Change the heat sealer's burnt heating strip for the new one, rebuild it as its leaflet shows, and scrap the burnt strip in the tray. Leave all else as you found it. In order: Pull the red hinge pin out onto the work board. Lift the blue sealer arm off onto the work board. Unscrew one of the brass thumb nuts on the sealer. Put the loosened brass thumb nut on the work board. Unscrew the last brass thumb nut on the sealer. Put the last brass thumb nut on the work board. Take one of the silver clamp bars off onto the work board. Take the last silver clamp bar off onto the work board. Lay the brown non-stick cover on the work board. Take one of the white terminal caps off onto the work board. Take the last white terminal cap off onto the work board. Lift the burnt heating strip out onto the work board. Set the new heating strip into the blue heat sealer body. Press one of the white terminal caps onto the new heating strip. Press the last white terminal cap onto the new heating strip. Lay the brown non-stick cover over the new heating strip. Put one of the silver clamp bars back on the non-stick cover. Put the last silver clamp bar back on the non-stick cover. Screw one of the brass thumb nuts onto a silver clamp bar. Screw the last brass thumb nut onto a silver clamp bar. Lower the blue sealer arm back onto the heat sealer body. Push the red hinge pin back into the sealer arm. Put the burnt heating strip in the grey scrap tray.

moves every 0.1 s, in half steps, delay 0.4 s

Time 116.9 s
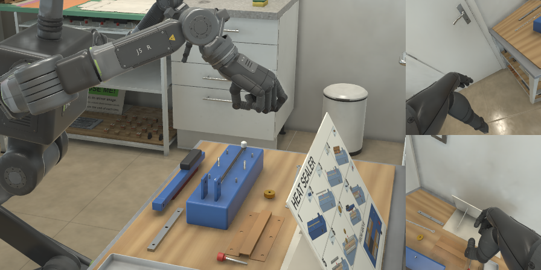C523 R526612544509597522595499468016t517525606i517568608m506544574r490540566l478539559e425590528 L498640741500600500402500518096t515512623i521394624m504394625r487393622l472396602e430645780

Rt498480501i506514500m502553518
Rt497489498i505504499m502526502
Rm500510500
hold
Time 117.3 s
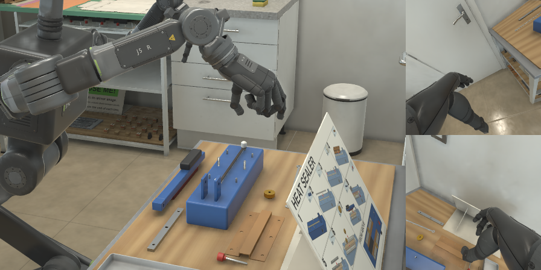C523 R526612544509597522595499468062t518503624i518597625m504564617r490540566l478539559e425590528 L498640741500600500402500518096t515512623i521394624m504394625r487393622l472396602e430645780

Rt500499500i500503499m500503500
hold
hold
R497504515500498500500t500512502i500496500m500495500
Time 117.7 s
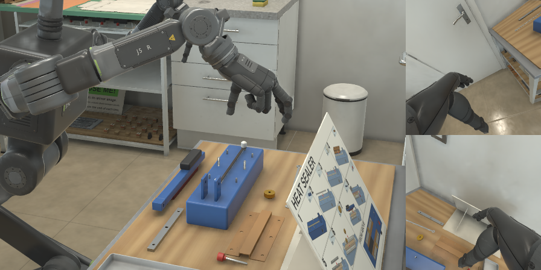C523 R526612544509597522595499468096t515488623i524602625m506605625r490540566l478539559e425590528 L498640741500600500402500518096t515512623i521394624m504394625r487393622l472396602e430645780

R499510533498496501500t500517501i500490500m500490500
R498522555497494502500t500515501i500490500m500488500
R498530568494492501500t500511500i500493499m500488500
R498538575494490501500t500511500i500493499m500488500
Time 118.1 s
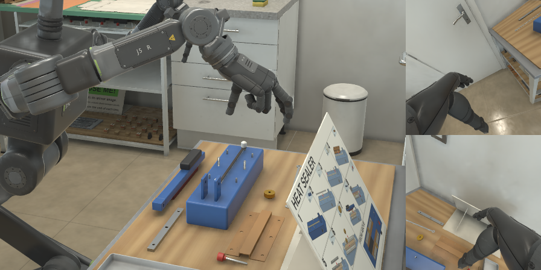C523 R526612544509597522595499468096t515488623i524604625m506606625r490540566l478539559e425590528 L498640741500600500402500518096t515512623i521394624m504394625r487393622l472396602e430645780

R498540580494490501500t500513500i500489500m500488500e518498510
R498544583495492503500t500512500i500489500m500488500e520494514
R497544585494492501500t500510500i500488500m500488500
R498544583494490501500t500509500i500488500m500488500
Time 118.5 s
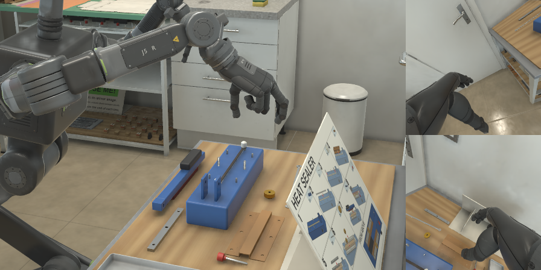C523 R526617555507598520596499472071t515506625i523592626m506592625r490540566l478539559e426591528 L498640741500600500402500518096t515512623i521394624m504394625r487393622l472396602e430645780

R499544584494490501500t500508500i500488500m500488500
R498542583494490501500t500500499i500499500m500499500
R496542584494490501500t500508498i500496499m500496499r500500498l501501499e535496528
R498542583494490501500t500502500i500496500m500497500r499500500l501500500e539492535
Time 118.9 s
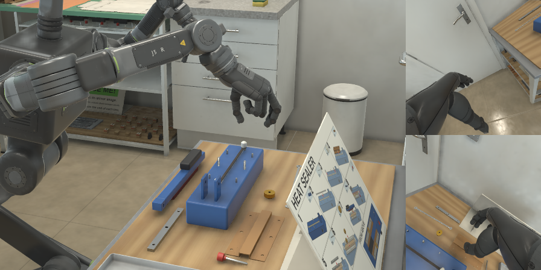C523 R526625570504599516598499478042t515520625i523578625m506576625r490540566l478539559e430590531 L498640741500600500402500518096t515512623i521394624m504394625r487393622l472396602e430645780

R498542583494492501500t500505499i500495499m500495499r500500499
R499542584494492501500t501510497i499493498m500493498r500500498l500500498
R496544584494490501500t500499500i501500500m500500501r500500501l500500501
R498544583494490501500t500504500i500498500m500498500r500500499l500500499
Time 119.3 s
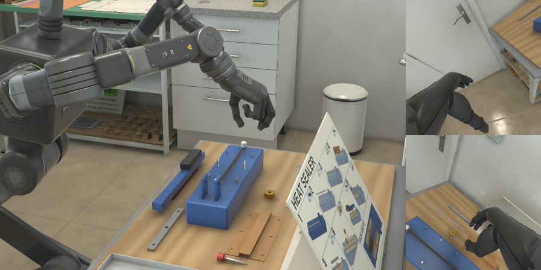C523 R526634587502599512599499485028t515527623i523570625m506569625r490540565l479539559e436590535 L498640741500600500402500518096t515512623i521394624m504394625r487393622l472396602e430645780

R498544583493490500500t499494502i501503501m500503501r500500502l500500502e545498552
R498544583493492500500t500501500i500499500m500499499r500500501l500500501
R497542581495492499500t499496501i500501501m500502501l500500501
R496542576496492500500t500497501
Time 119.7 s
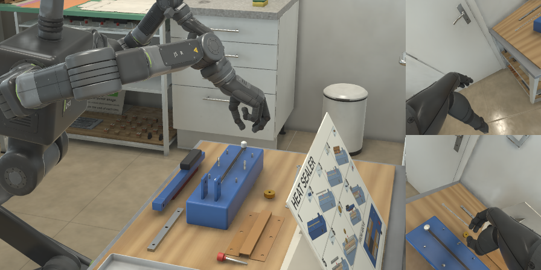C523 R526643603501600507600500491018t516532623i524565624m506565625r490540565l479539559e444590543 L498640742500600500402500518096t515512623i521394624m504394625r487393622l472396602e430645781

R497540569496492500500
R499534557496494500500
R498526540497494499500
R498514520
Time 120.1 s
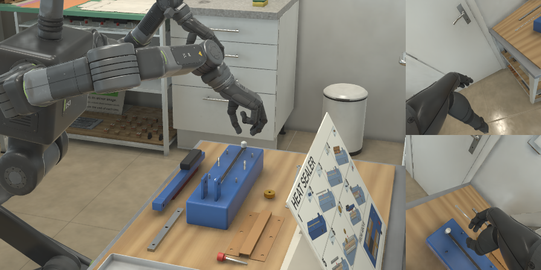C523 R525652619500600503600500497021t515530624i524566625m506565625r490540566l479539560e453590553 L498640742500600500402500518096t515512623i521394624m504394625r487393622l472396602e430645781

R497504506
hold
hold
hold
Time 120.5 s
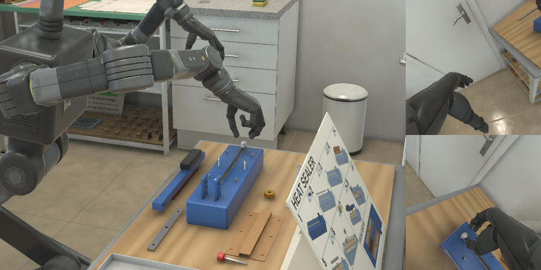C523 R525658629500600500600500501024t515527625i524566626m506566626r490540566l479539560e459593561 L499640742500600500402500518096t515512623i521394624m504394625r487393622l472396602e430645781

R497510499e503496510
R497522499e504502507
R496528500e508510509
R497524499t500504500i500496500m500497500e508516505
R497518499t500506500i500494500m500494500
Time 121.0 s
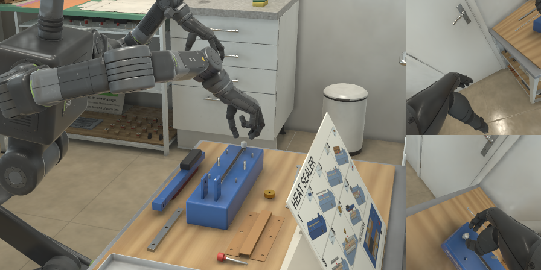C523 R525659630500600500600500501024t515527625i524566626m506566626r490540566l479539560e460594562 L498640742500600500402500518096t515512623i521394624m504394625r487393622l472396602e430645781

R499512498i500494500
R497506499t500505500i500494500m500494500
Rt500505500i500494500m500494500
Rt500505500i500494500m500494500
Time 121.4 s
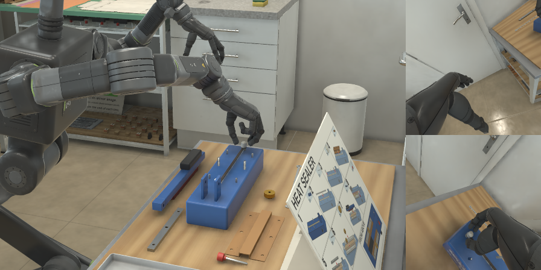C523 R525664630500600500600500501021t515529625i524564626m506565626r490540566l479539560e460595563 L498640742500600500402500518096t515512623i521394624m504394625r487393622l472396602e430645781

Rt500500499i500493499m500499499
Rt500506498i499496499m500496498
Rt501514495i498494497m499493496r500500497l500500498
R496498498t502522492i497491496m499489495l501500497
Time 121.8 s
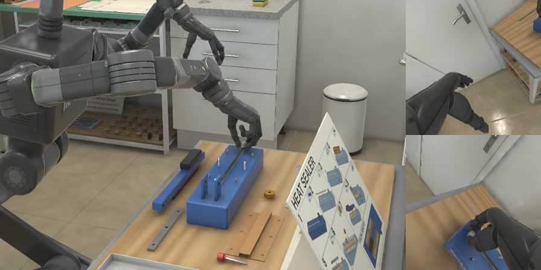C523 R525665630500600500600500501008t515535625i524557626m506558626r490540566l479539560e461596563 L498640741500600500402500518096t515512623i521394624m504394625r487393622l472396602e430645780

Rt502516495i498493497m499492496r500500497
Rt502514495r500500497l501501497
Rr500500497
Rt501514495r500500497l500500498
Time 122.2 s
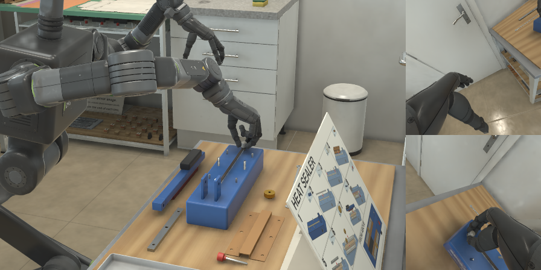C523 R525665630500600500600500501006t515536624i524555626m506557626r490540565l478539559e461596563 L499640742500600500402500518096t515512623i521394624m504394625r487393622l472396602e430645780

R498496497r500500497l500500498
hold
Rt501515495i498492497r500501497l500501498
Rt501517494i498490496m500491496l500501498
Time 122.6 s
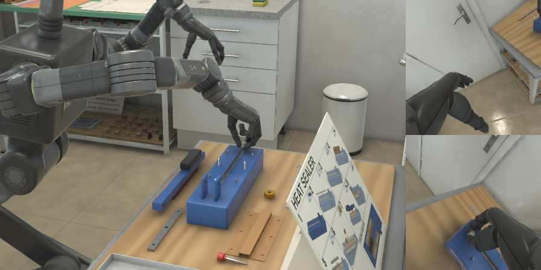C523 R525665630500600500600500501005t515537624i524556626m505557625r490540561l479540555e461596563 L498640742500600500402500518096t515512623i521394624m504394625r487393622l472396602e430645781

Rt502519493m500490496
Rt502520492i498489495m500490495r499501499l500501499
R498490497l500501499
R498480497r500501499
R498472497
R496470498t501516494i497491497m500492496r500502499
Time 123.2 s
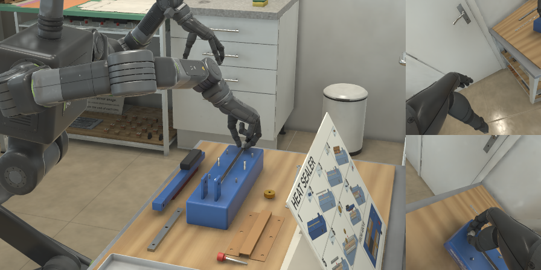C523 R525665630500600501600500501005t515537624i524555626m506557625r490541557l478541552e461596563 L498640742500600500402500518096t515512623i521394624m504394625r487393622l472396602e430645781

R497478499498500501500t501513496i498493498m500493497
hold
Ri498492497
Rt501514495
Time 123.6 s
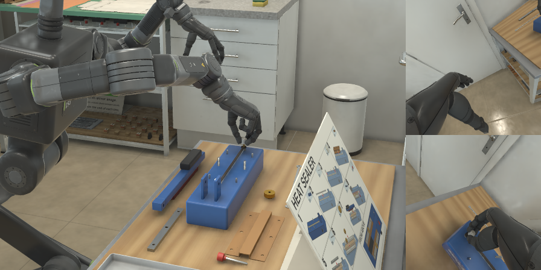C523 R525662629500600501600500501004t515537624i524555625m506557625r490542556l478542551e460595562 L498640741500600500402500518096t515512623i521394624m504394625r487393622l472396602e430645781

hold
hold
hold
hold
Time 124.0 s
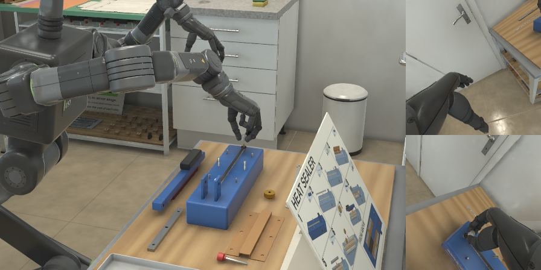C523 R525660629500600500600500501005t515536624i524555626m506557625r490543556l478542551e460594563 L499640742500600500402500518096t515512623i521394624m504394625r487393622l472396602e430645780

R498498501
hold
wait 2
R501494495
R504490491
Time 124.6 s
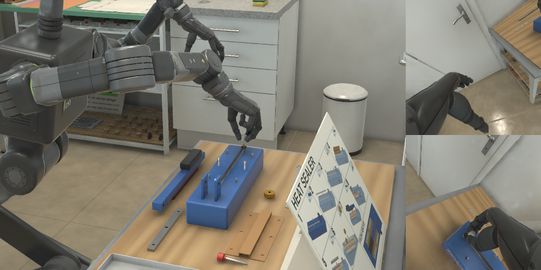C523 R525660630500600500600500501005t515536624i523556626m506557626r490543556l478542551e460594563 L498640742500600500402500518096t515512623i521394624m504394625r487393622l472396602e430645780

R506488487
R508492486502500499500
R508496486
R508500486
R509500483
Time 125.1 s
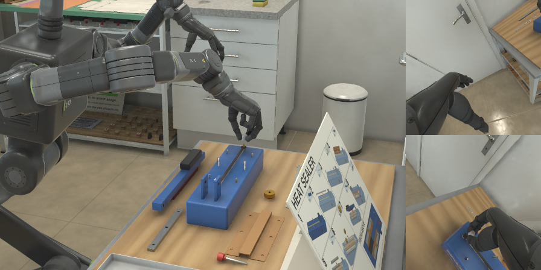C523 R526660629500600500600500501005t515536624i523556626m506557626r490543556l478542551e460594562 L498640742500600500402500518096t515512623i521394624m504394625r487393622l472396602e430645780

R513500478
R519500470501500497500
R524502462
R524502462
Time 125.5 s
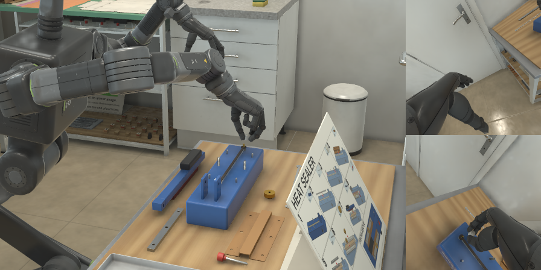C523 R528659627500600500600500501005t515536624i523556626m506557626r490543556l478542551e459594561 L498640741500600500402500518096t515512623i521394624m504394625r487393622l472396602e430645781

R523504463502500499500e496506489
R524508465503500498500e497506490
R526512461e498514489
R524518465e498518489
